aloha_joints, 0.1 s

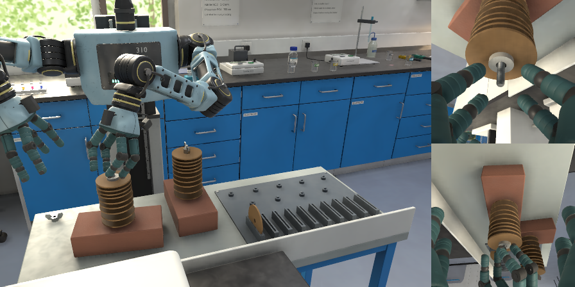R joints 119 56 -116 91 -57 73 38, 522 -232 224, 7 37 -93, -99 17 0, 112, tips 19 -66 131, 19 66 131, -19 66 131, -19 -66 131. L joints 66 -2 -51 75 49 -91 -84, 552 -103 191, 26 -36 -89, 79 62 -2, 33, tips 18 25 131, 19 -25 131, -19 -24 131, -19 24 131. Torso joints 679. Base. Camera 1255 -88 534, -87 28 -39, 31 95 0
[1.145, -0.040, -0.882, 1.304, 0.863, -1.585, -1.460, 0.30, 0.018, 0.025, 0.131, 0.019, -0.025, 0.131, -0.019, -0.024, 0.131, -0.019, 0.024, 0.131, 2.072, 0.970, -2.033, 1.590, -0.999, 1.275, 0.669, 1.00, 0.019, -0.066, 0.131, 0.019, 0.066, 0.131, -0.019, 0.066, 0.131, -0.019, -0.066, 0.131, 0.679, 0.000, 0.000, 0.000]

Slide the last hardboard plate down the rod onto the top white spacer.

[1.144, -0.038, -0.882, 1.307, 0.863, -1.586, -1.459, 0.33, 0.018, 0.026, 0.131, 0.019, -0.027, 0.131, -0.019, -0.025, 0.131, -0.019, 0.025, 0.131, 2.072, 0.970, -2.033, 1.590, -1.000, 1.275, 0.669, 1.00, 0.019, -0.066, 0.131, 0.019, 0.066, 0.131, -0.019, 0.066, 0.131, -0.019, -0.066, 0.131, 0.679, 0.000, 0.000, 0.000]
